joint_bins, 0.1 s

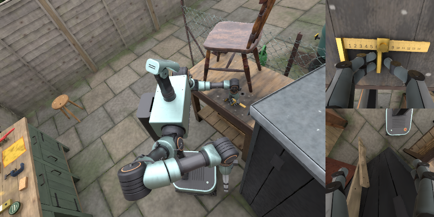R joints 17 135 133 -44 75 120, 314 -327 485, 0 0 -100, 0 100 0, 126, tips 0 -75 146, 12 74 147, -12 74 147. L joints -2 29 93 -150 90 -44, 408 400 17, 0 0 -100, 70 -71 1, 15, tips 0 17 146, 12 -15 146, -12 -15 146. Torso joints 854. Camera 310 -586 1334, -31 56 -77, 95 15 -28

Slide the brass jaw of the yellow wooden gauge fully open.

128 128 128 128 128 128 255 128 128 128 128 128 128 128 128 128 128 128 128 128 128 128 0 128 127 128 128 129 128 128 129 128 128
